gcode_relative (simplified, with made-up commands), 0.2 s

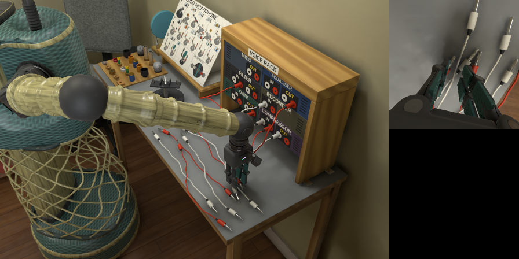R 815 -300 840, 0 -2 -100, -75 -66 1, 28. Camera 834 -1209 1827, -13 75 -65, 99 15 -3

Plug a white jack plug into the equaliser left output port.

G91 G1 X0.4 Y-1.0 Z7.6
